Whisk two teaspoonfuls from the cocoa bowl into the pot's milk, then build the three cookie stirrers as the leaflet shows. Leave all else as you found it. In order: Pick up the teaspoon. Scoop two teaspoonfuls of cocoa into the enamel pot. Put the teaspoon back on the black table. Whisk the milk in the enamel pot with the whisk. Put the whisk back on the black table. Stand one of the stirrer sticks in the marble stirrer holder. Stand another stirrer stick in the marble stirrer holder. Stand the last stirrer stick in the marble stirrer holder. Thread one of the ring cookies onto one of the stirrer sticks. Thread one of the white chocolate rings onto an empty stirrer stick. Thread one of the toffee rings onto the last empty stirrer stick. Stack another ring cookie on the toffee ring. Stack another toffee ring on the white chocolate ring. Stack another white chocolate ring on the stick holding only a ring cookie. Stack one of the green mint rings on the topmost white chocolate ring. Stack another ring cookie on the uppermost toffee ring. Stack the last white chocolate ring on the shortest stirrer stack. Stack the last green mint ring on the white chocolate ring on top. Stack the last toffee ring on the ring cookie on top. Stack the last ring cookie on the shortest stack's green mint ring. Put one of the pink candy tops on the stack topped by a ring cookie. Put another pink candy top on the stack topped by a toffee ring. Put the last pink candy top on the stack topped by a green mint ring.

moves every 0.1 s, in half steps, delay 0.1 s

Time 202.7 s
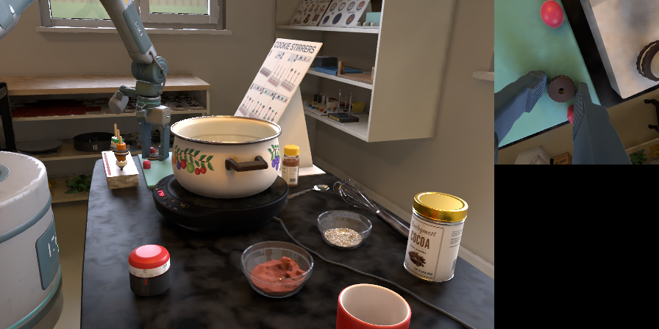C519 R427598547492600503407491536035e411464483

hold
hold
R498498498500498500496
hold
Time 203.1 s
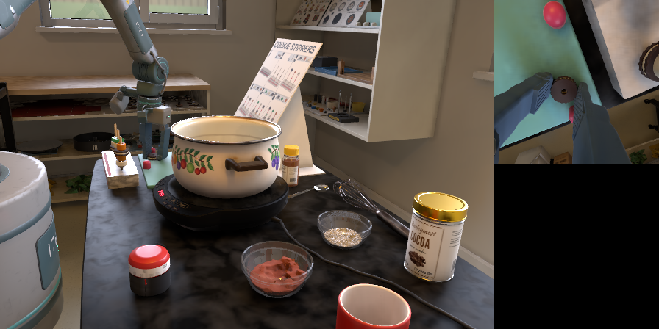C519 R427598547491600503407491536034e411464483

R498498498500500500500
hold
hold
R500484498
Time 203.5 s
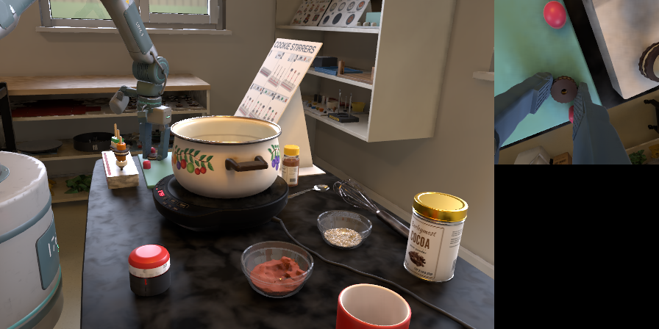C519 R427598547491600503407491536034e411464483

R498466498
R494442497
R486426495
R473414491
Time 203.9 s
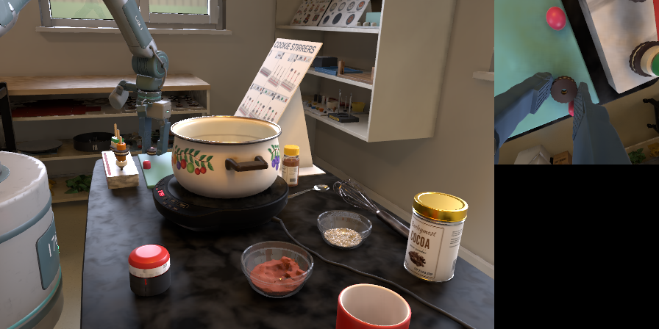C519 R427593547491600503407491536034e410460481

R459408490
R451406489
R445410486
R439422486
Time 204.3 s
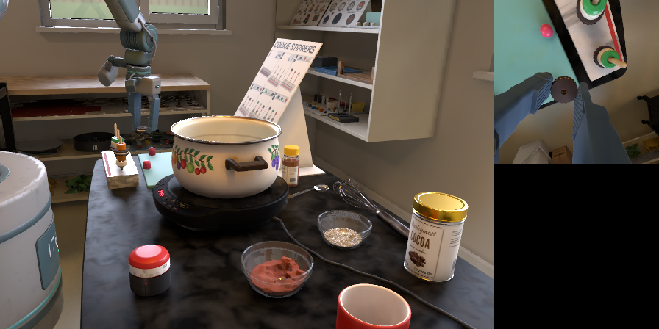C519 R418573545492600503407491536034e402446471

R435440485
R443466486
R457488490
R477498494
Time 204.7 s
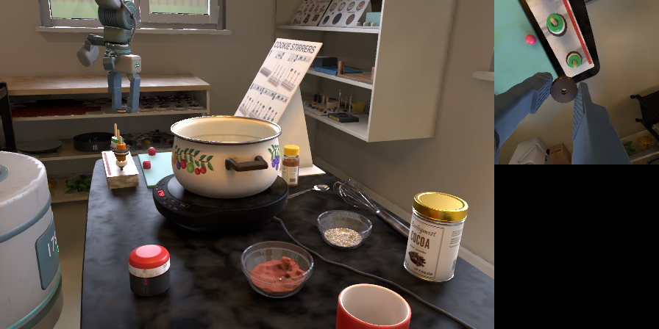C519 R408563543492600503407491536034e397441467

hold
hold
hold
R497508486
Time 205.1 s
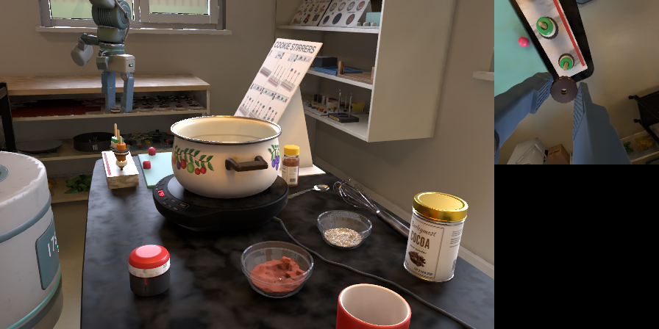C519 R405563543491600503407491536034e395440466

R496520476
R495526473
R496522478
R497520486
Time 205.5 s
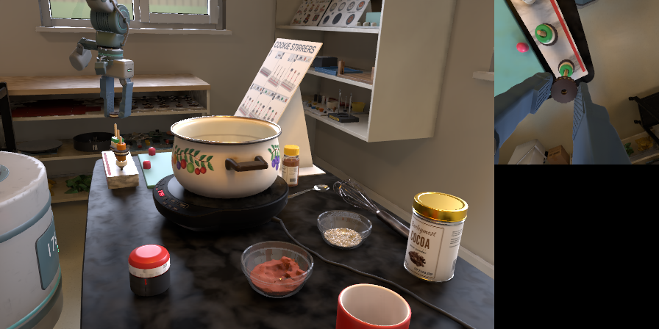C519 R404567539491600503407491536034e395440466

R499516494
R498516496
R498518498
R498530498
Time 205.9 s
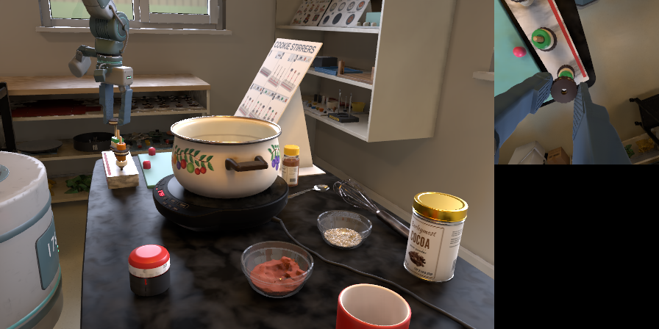C519 R404571538491600503407491536034e396442468

R498540500
R498538498
R498524498
R498510496
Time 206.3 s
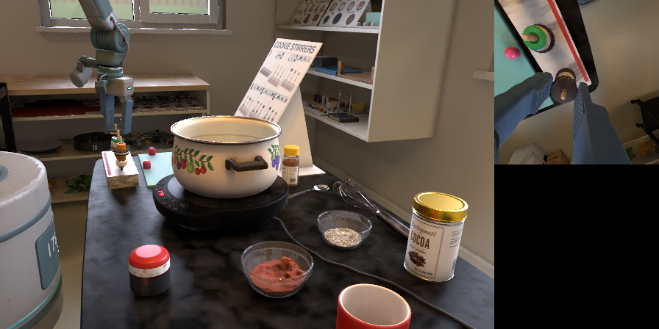C519 R404578538491600503407491536034e396445471

hold
hold
R500498498500500500510
R500498498500500500508
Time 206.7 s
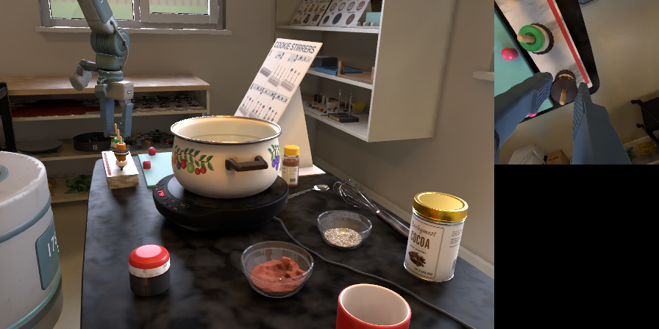C519 R404580538491600503407491536034e396445472

hold
R498498498
R498494498
R496480500
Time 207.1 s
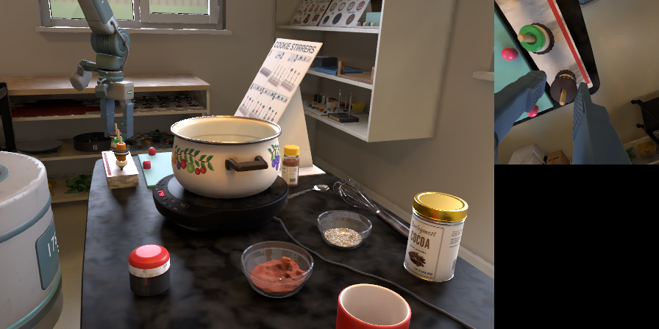C519 R404580538491600503407491536042e396445472

R494462499
R496436500
R505422494500504500486
R532430485498514502500
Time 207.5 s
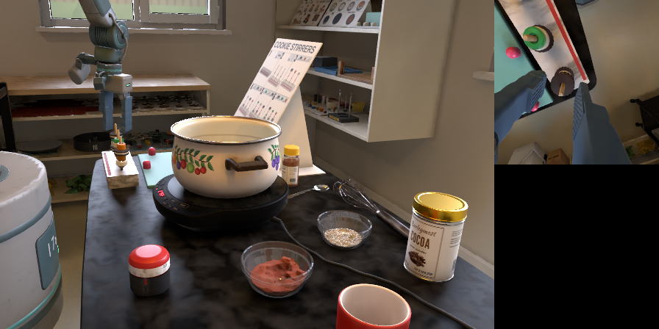C519 R404571538491600503407491536042e395440466

R559456474496526504500
R577492470493532505500
R577520470493534505500
R573546469493534505500
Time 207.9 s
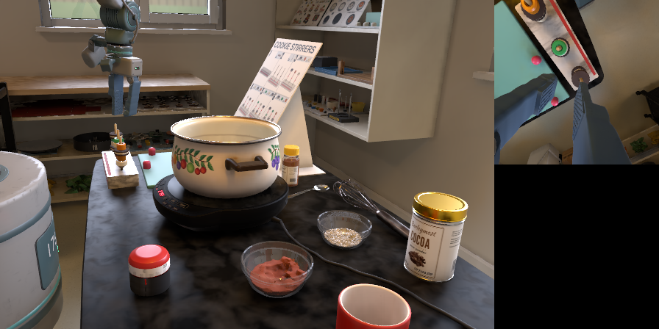C519 R414564534490599502414490550028e400438463

R569560471496532504500
R553572477496524502500
R532574485498514502500
R513562493500506500500
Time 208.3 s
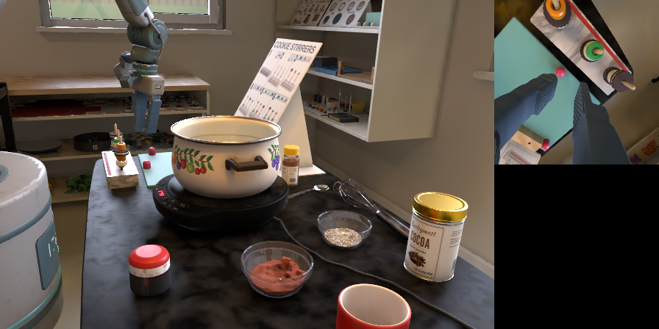C519 R428578529486599501428489568028e411446468

R506544497
R500520498
hold
hold
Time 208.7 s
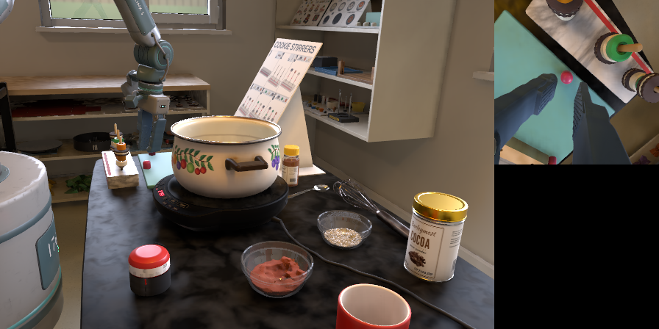C519 R430586528486599501429489569028e413449471

R498514496
R496534496
R496544496500502500500
R498538498
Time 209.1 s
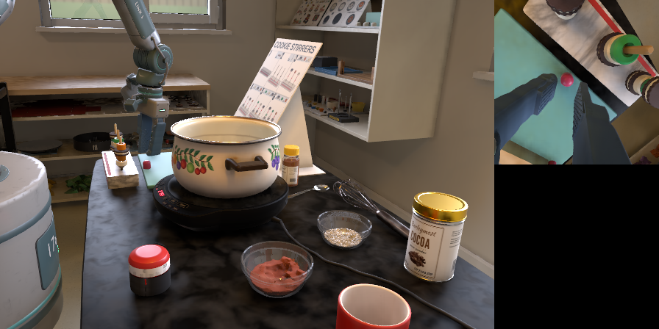C519 R429591528486599501429489570028e414453473

R500530496
R500522496
R498512498
R498502498500500498487
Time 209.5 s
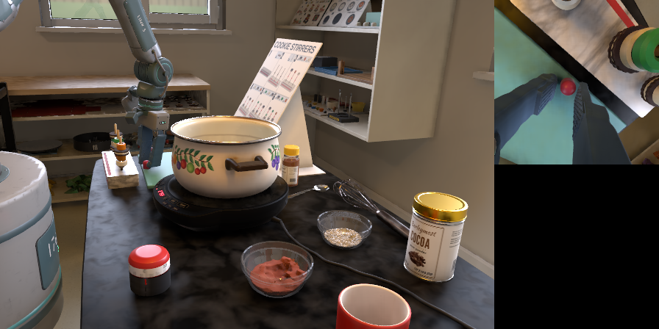C519 R429597528486599501429489570028e415456476

R500498498
R502496496
hold
hold
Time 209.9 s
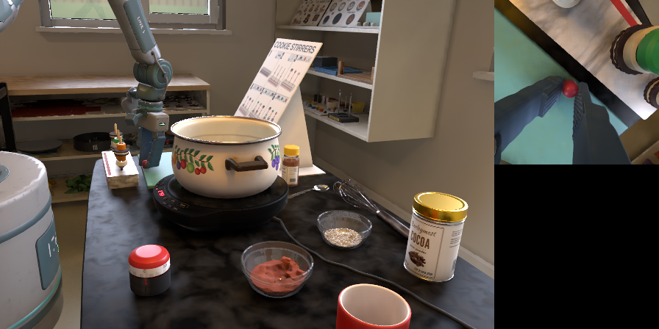C519 R429598528487599501429490570020e415456476

hold
R498498496500500500495
hold
R500496498
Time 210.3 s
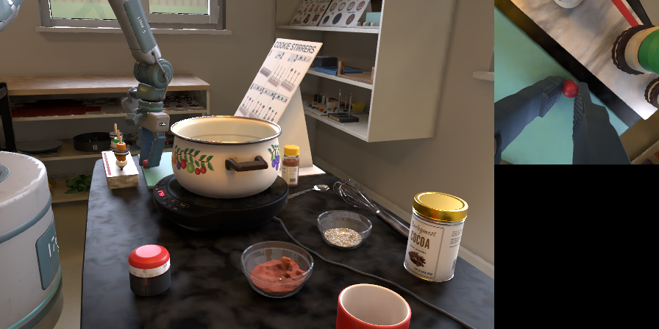C519 R430598527487599501429490570020e415456476

hold
hold
R498482498
R498462498
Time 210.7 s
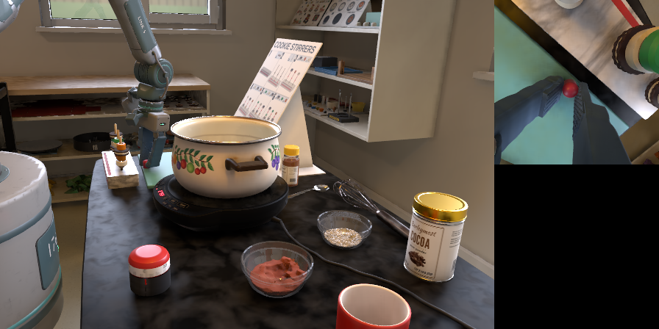C519 R430597527487599501429490570020e415455475

R496436500
R492418501
R483402510
R472398517
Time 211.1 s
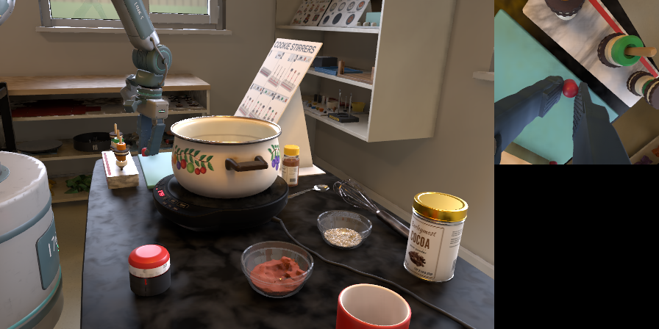C519 R429587528487599501429490570020e413449471

R455402530
R440414536
R429434543
R429454545
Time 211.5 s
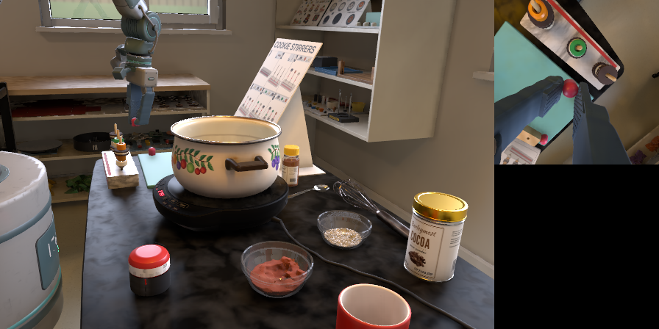C519 R421567533487599501429490570020e405441465

R440478538
R457494526
R477500512
hold
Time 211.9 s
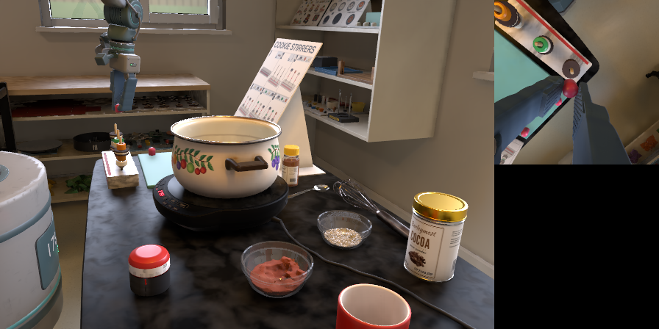C519 R409562541487599500429491570020e399441467

hold
R498498498
hold
hold
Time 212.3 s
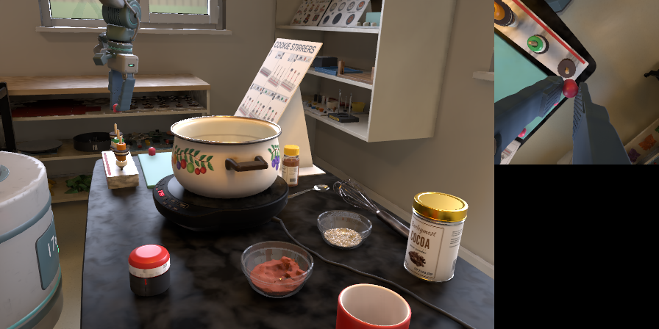C519 R408562542487599501429490570020e398441467

hold
hold
R498498498
hold
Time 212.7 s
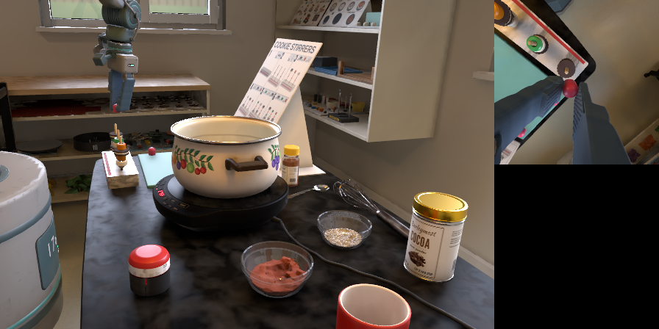C519 R408562542487599501429490570020e398441467

hold
R497510488502500502500
R494522479504500504500
R494528479
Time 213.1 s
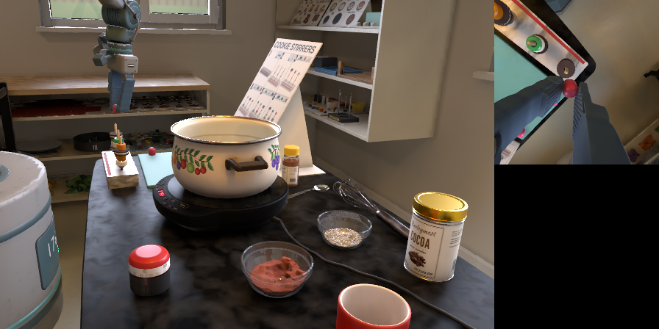C519 R408564541486599501429489570020e399441467

R495522485
R497512492502500500500
hold
hold
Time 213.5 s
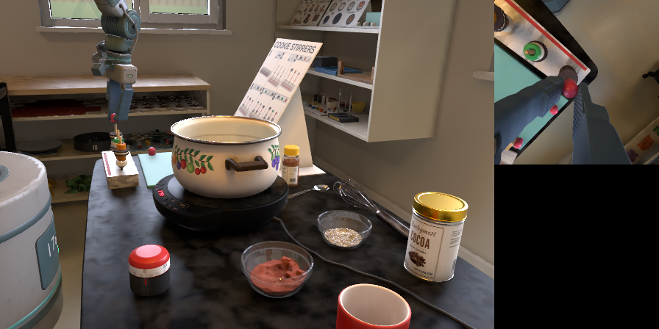C519 R407568539485599503430487570020e399441467

hold
hold
R498502498
R498506498
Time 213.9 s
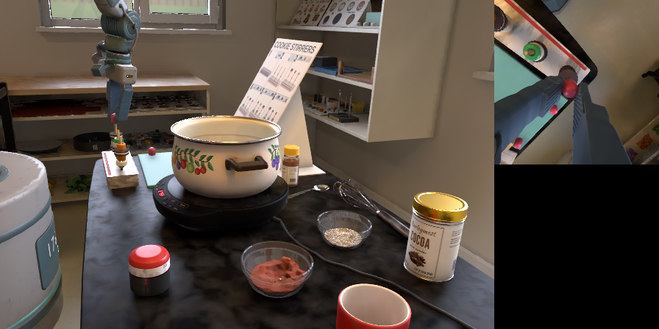C519 R407568539485599503430487570020e399441467

R498510498
R498510498
R498510498
R498510498
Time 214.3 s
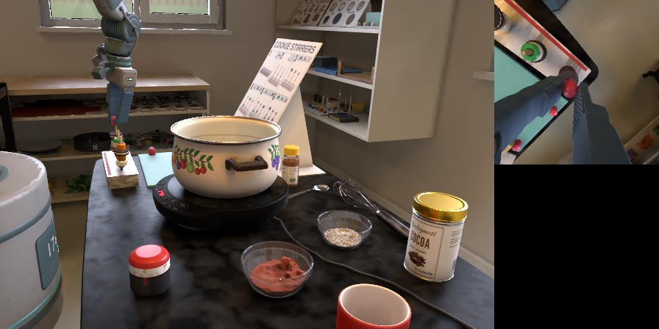C519 R407571539485599503430487570020e399443468

R500510498
R500508498
hold
R498500498
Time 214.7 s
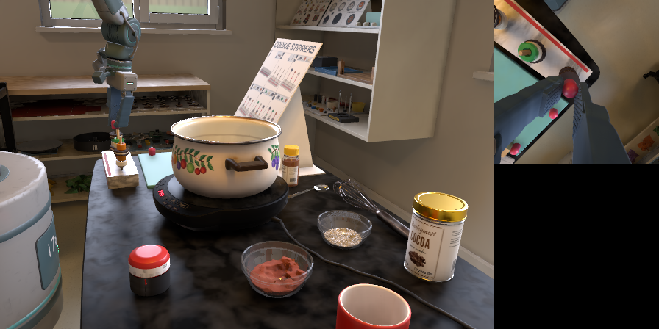C519 R407573539485599503430487570020e400444469

hold
hold
hold
R498498498500500500510
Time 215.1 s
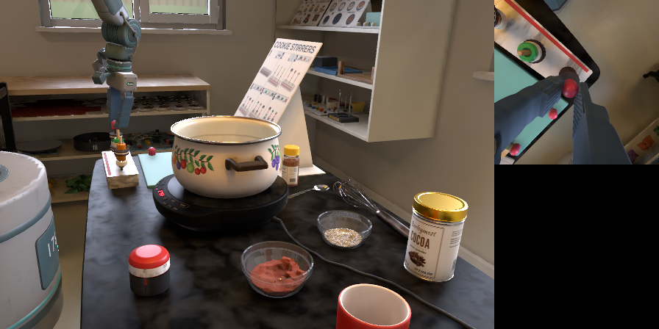C519 R407573539485599503430487570020e400444469

R498498498500500500507
hold
hold
hold
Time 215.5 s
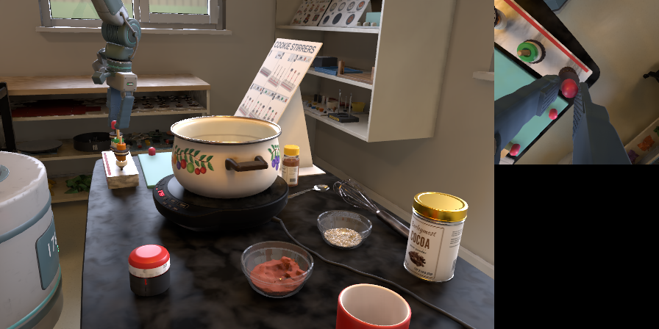C519 R407573539485599503430487570027e400444470

hold
R498488498
R498472500
R503456506500494498500
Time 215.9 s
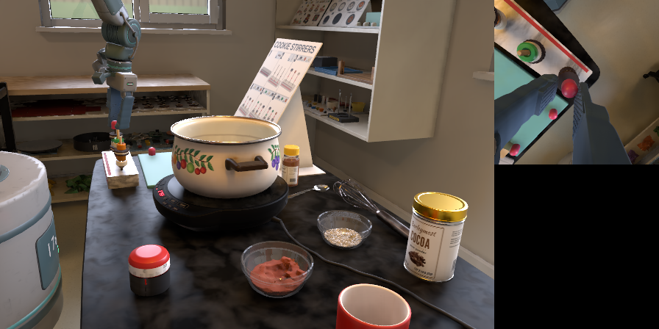C519 R407573539485599503430487570027e399443469

R516450518502486498500
R533466531502478496500
R546496541503470494500
R548534543503466494500
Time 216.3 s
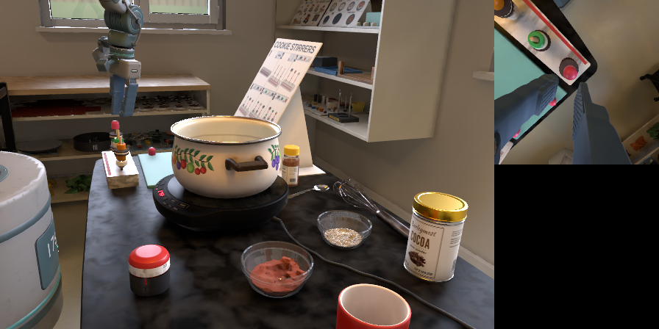C519 R410565543486599503424487563027e400442468

R546562543504468496500
R542576538506470497500
R539576536507474495500
R531564529505478494500
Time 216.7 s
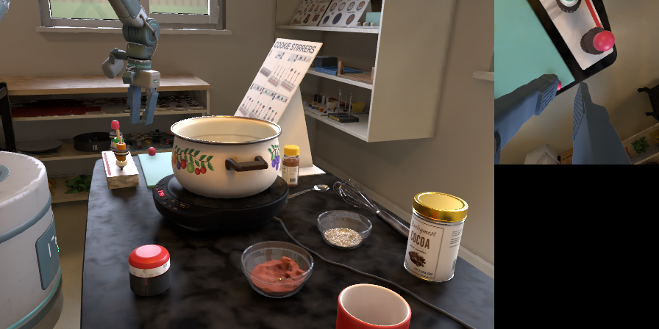C519 R421578553488599502410488541027e406457480

R522548520504484496500
R513528511
hold
R500498500502500500500
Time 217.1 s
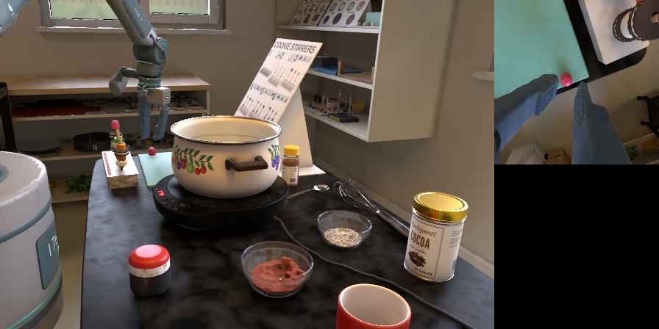C519 R425587557490599503406489533027e409463483

hold
hold
hold
R498514496
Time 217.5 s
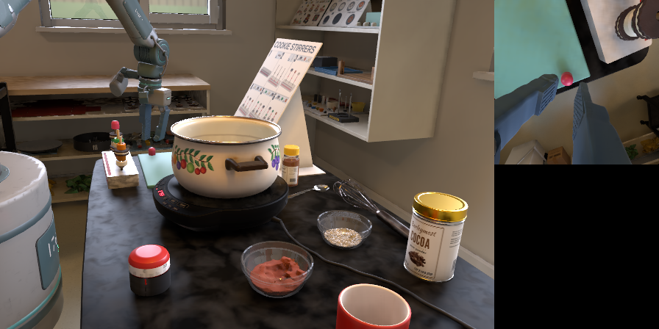C519 R425587557489599503406489532027e409463483

R496532496
R496542496
R498538498500498498500
R500530498
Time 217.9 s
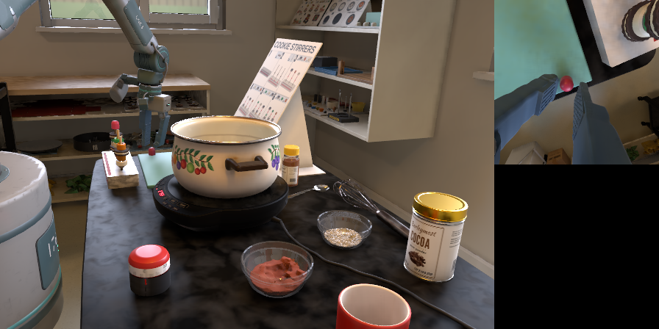C519 R425593557489599503406489532027e409467486

R498524498
R498512498
R498502498500502500489
R500496496
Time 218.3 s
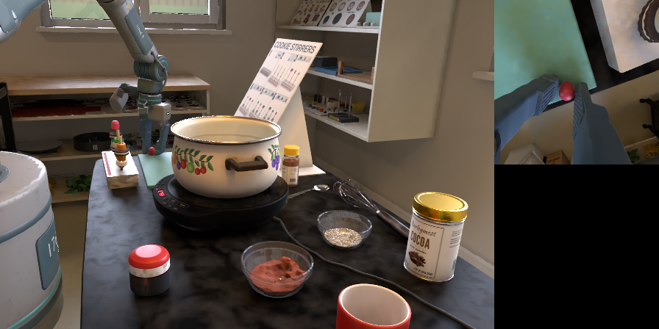C519 R425598557490599503406490532027e409469487

R502496496
hold
R502498498
R500498498502500500495
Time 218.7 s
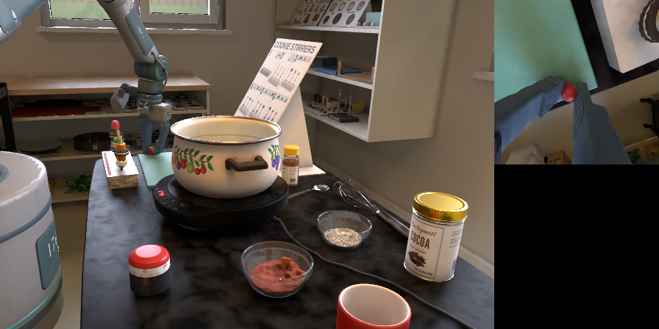C519 R425598556490599503406490532020e410469487

hold
hold
hold
R498478498
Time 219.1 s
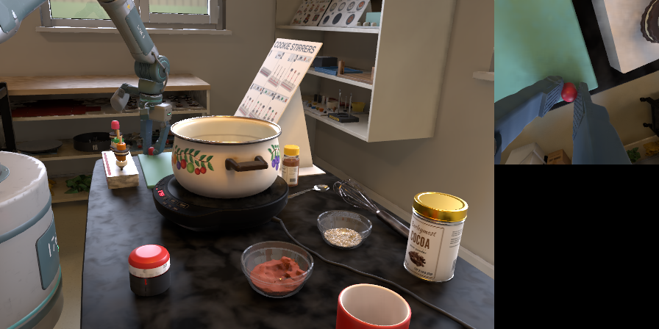C519 R426598556490599504406489532020e410469487

R499458494
R498430484
R495416465
R492406443
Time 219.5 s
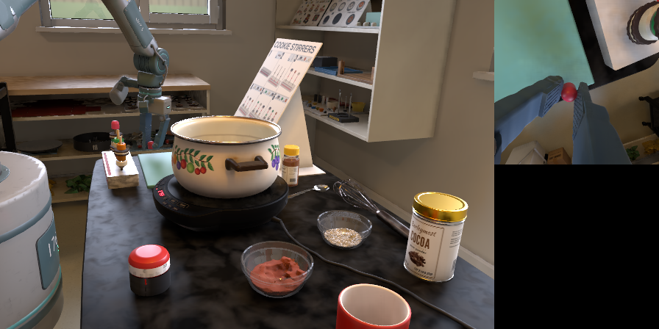C519 R425589555490599504406489532020e408460481

R490410423
R487418408
R486426400
R485438394
